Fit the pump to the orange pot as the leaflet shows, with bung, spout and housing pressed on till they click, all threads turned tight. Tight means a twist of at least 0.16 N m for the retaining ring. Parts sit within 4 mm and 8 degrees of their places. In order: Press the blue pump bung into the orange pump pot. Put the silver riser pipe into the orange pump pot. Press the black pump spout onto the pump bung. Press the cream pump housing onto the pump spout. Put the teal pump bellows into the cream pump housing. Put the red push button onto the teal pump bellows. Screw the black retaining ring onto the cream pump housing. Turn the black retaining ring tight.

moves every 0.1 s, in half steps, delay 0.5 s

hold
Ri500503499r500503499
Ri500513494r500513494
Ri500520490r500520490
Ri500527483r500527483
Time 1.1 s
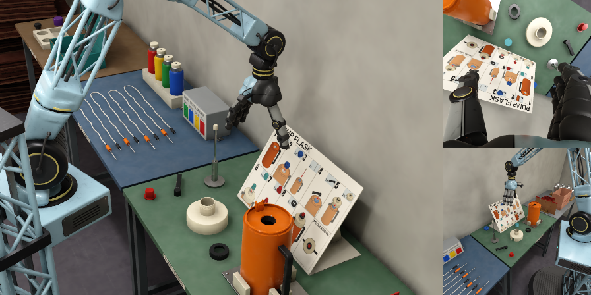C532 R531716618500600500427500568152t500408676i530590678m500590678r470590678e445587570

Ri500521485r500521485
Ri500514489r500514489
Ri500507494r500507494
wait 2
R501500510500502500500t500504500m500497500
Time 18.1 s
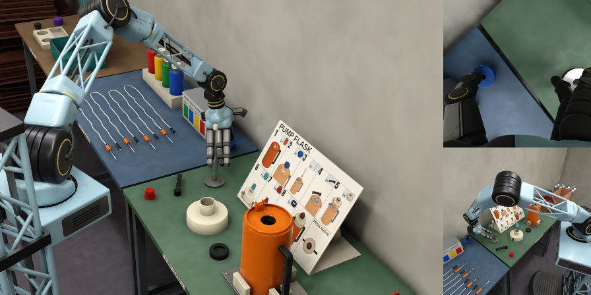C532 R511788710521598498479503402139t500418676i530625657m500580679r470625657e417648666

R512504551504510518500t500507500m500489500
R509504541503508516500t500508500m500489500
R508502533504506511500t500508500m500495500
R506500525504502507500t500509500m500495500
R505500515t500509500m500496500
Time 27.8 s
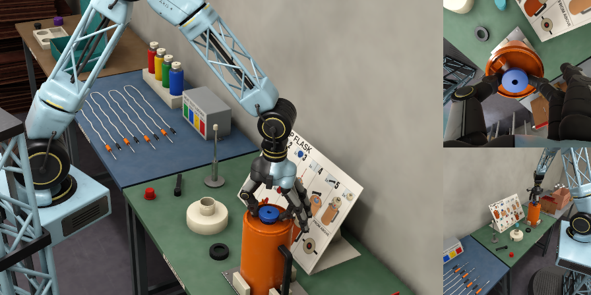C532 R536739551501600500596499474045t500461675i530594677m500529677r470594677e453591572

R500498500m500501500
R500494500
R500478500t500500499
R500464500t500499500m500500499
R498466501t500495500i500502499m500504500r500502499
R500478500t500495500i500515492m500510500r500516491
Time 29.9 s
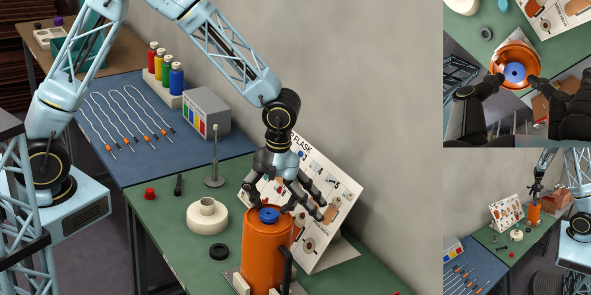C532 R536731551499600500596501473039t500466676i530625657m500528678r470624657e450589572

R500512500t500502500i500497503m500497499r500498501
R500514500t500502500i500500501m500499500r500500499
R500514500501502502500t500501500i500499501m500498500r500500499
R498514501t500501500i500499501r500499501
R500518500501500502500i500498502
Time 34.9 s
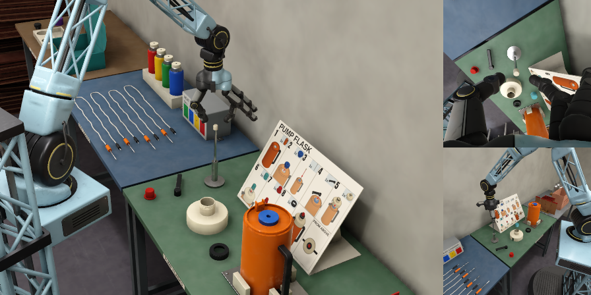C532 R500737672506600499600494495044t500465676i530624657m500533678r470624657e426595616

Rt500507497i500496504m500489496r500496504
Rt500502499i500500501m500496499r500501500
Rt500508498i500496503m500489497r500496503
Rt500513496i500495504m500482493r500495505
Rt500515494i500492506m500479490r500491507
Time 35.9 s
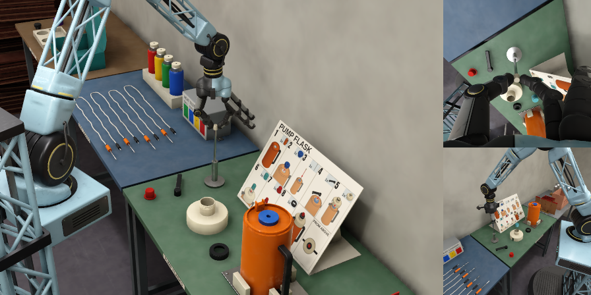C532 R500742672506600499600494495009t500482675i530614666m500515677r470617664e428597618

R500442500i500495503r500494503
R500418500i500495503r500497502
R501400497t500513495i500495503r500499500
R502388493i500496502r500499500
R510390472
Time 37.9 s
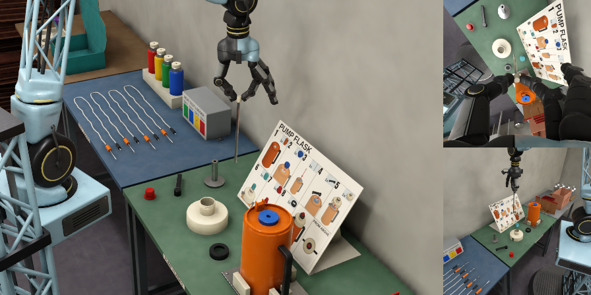C532 R517685613506600500600494498009t500482675i530594676m500515677r470596676e412576573

R533468387
R533472387498498501500
R532482391
R529494400
R521512422
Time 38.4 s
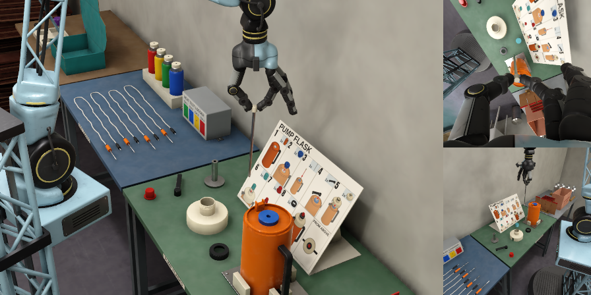C532 R526676582506600500600494500009t500482675i530594676m500515677r470596676e412575565

R515532449
R509536474
R501532491
R498518501
hold
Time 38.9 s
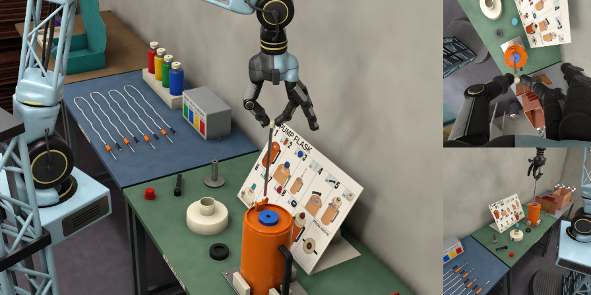C532 R533673554505600500600495501009t500482675i530595676m500515677r470596676e418576564

hold
hold
R499508498499500498500
R499516498
R500516500
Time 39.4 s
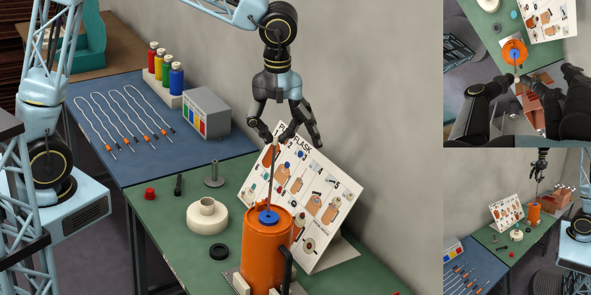C532 R534680551505600499600495501009t500482675i530595676m500515677r470596676e421577565

R500514500
R500512500
R500510500e502502508
R500510500e502502508
R500510500e504502505
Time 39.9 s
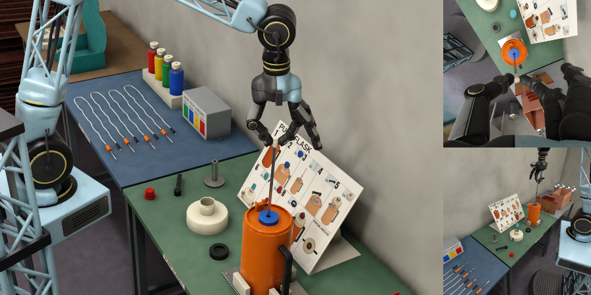C532 R534682551506600499600494501009t500482675i530595676m500515677r470596676e421577565

R500508500
R500504500
hold
hold
R500512500
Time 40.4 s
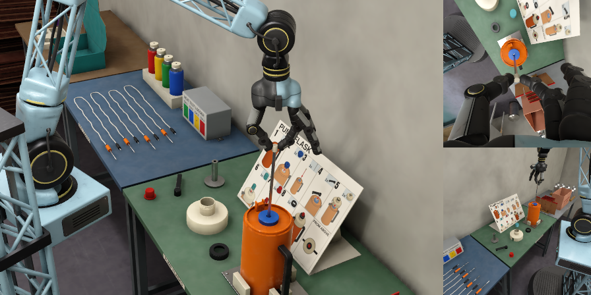C532 R534685551506600499600494501009t500482675i530595676m500515677r470596676e422578567

R500528500
R500550500
R500566500
R500580500
R500590500
R500594500
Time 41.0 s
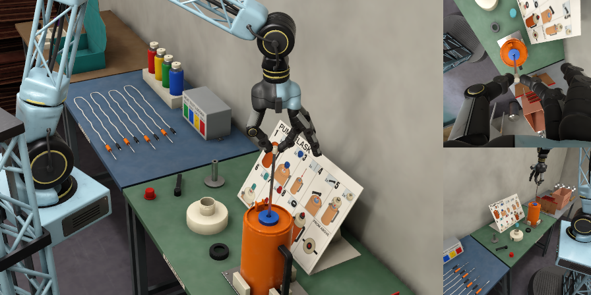C532 R535688551506600499600494501009t500482675i530595676m500515677r470596676e424578568

R500594500
R497590499
R497584499
R500568500
R500554500
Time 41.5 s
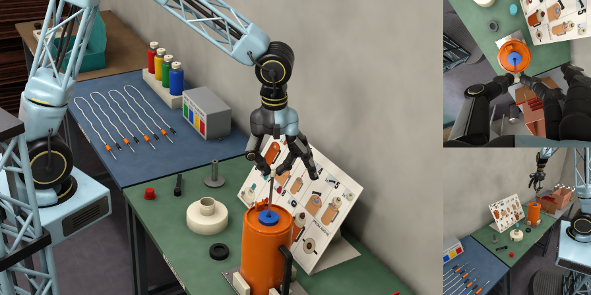C532 R535708551506600499600494501009t500482675i530595676m500515677r470596676e434582572

R498536501
R497522499
R499510498
R500504500
hold
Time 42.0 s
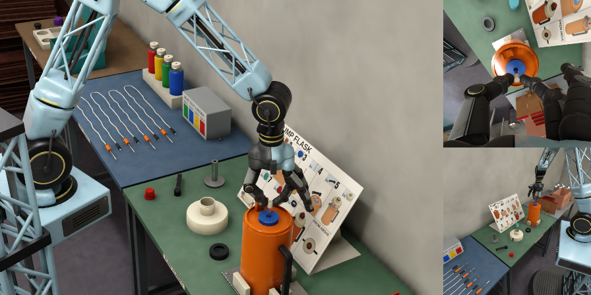C532 R535730551506600499600494501009t500482675i530595676m500515677r470596676e446588575

hold
R500498500t500510496m500484493
R500496500t500503499m500494498
R500496500t500499500m500501500
R500494500
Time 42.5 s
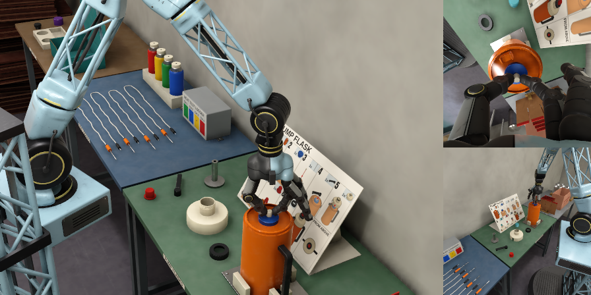C532 R535735551506600499600494501009t500482675i530595676m500515677r470596676e448589575

R500480500t500499500
R499464503m500500499
R491452511t500497500i500502499m500503500r500502499
R481454527t500492500i500511495m500508500r500511494
R464476558t500489500i500516491m500512500r500517490
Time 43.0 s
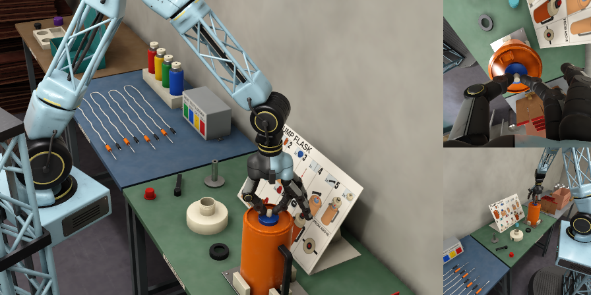C532 R535734551506600499600494501013t500481675i530595676m500517678r470596676e447588575

R448504582t500487500i500520488m500512500r500516490
R442528594t500487501i500518488m500512501r500516489e465492528
R439544597i500513490m500509501r500513490e475498533
R439552597500502500500i500507494e482502535
R438556595i500504497r500505496e489504537
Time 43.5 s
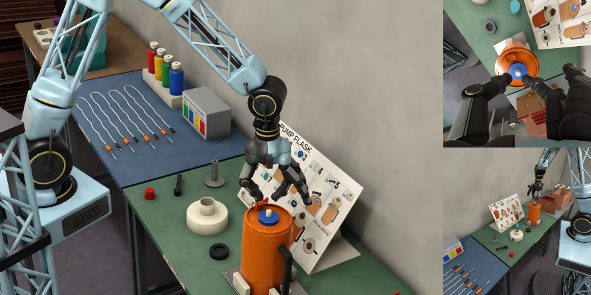C532 R530724557507600499600494501026t500474675i530604671m500524677r470605671e437584575

R437558593503502501500t500499500i500503498e496508541
R439562593
R441562592
R441562592
R441564590501502502500
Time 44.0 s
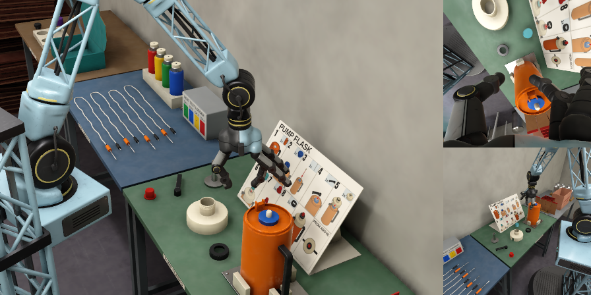C532 R514736583507600499600493500051t500462676i530624658m500536678r470623658e430583584

R441564590
R441564592
R441564592502502499500
R441566590
R441566590
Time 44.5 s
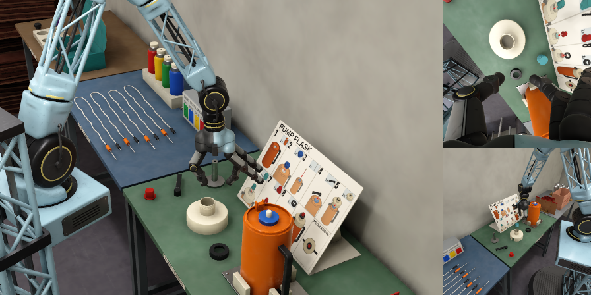C532 R498753608506600499600494499051t500462676i530625657m500536678r470625657e431588599

R443564590503500501500
R444564587
R451560577
R459552563
R474538542
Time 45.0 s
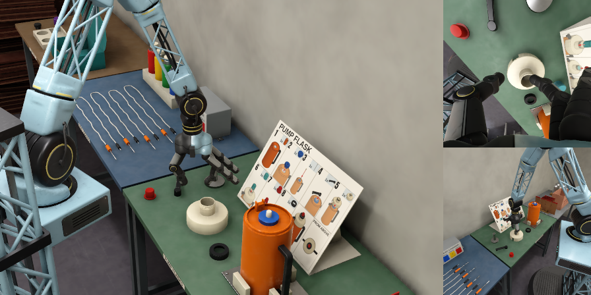C532 R482771633505600499600495497051t500462676i530625657m500536678r470624657e430598619

R486524523502502499500
R494512508
hold
hold
hold
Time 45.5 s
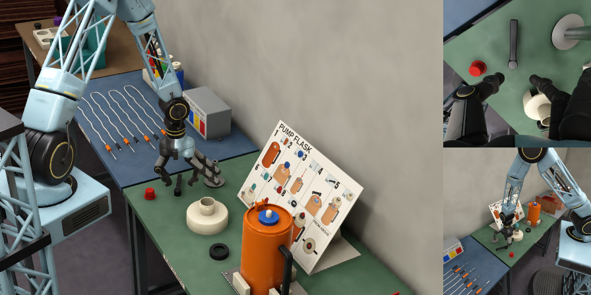C532 R470786652505600499600495497051t500462676i530625657m500536678r470624657e428610635

hold
hold
hold
hold
hold
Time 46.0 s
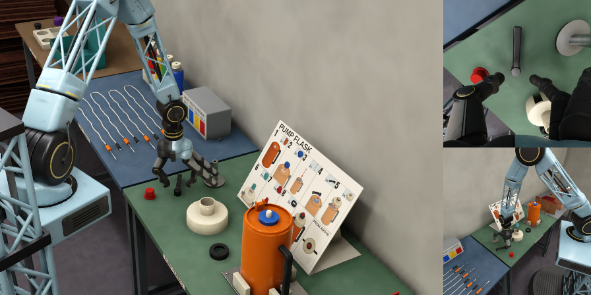C532 R469788653505600500600495496051t500462676i530625657m500536678r470624657e429611636

hold
hold
R499512503t500504500m500497500
R499524504t500507500m500493500
R499530504t500510500m500490500
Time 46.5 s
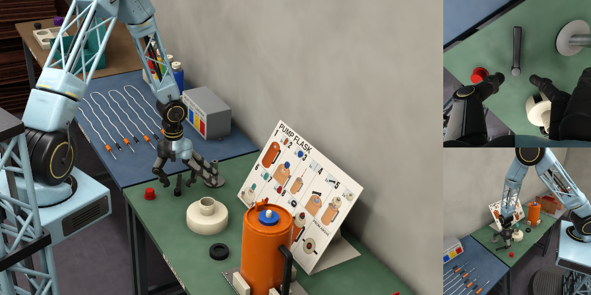C532 R469788653505600500600495496051t500462676i530625657m500536678r470624657e429611635

R501528502t500511500m500489500
R500520500t500512500m500489500
R501510502t500512500m500489500
R500502500t500506498i500499501m500492498
Rt500516493i500497503m500475489r500497503
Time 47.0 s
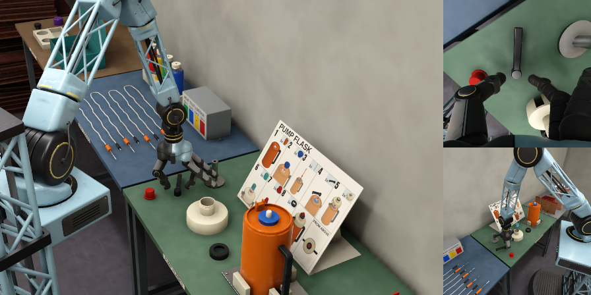C532 R469793654505600499600495496036t500469676i530625657m500529678r470624657e431614638

Rt500529485i500494505m500455474r500494505
Rt500536480i500491508m500447464r500492506
Rr500492506
Rt500534482i500492506m500449467r500492506
R500498500t500528486i500492506m500455474r500492505
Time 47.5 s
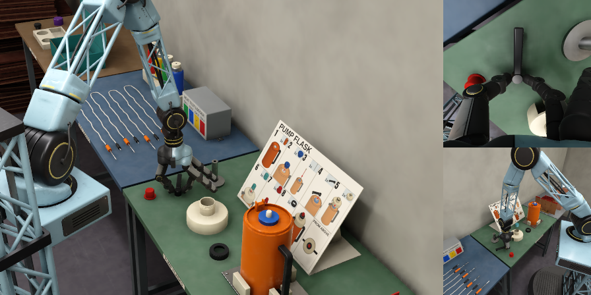C532 R469795654505600500600495496019t500478676i530624658m500520678r470624658e433616639

R500484500t500523490i500492505m500462480r500492505
R499464498t500518493i500492505m500469486r500492505
R503434497500498500500t500516494i500494504m500472488r500492505
R506412492i500494503r500492505
R517396476500494500500t500519493i500497501m500470486r500492504
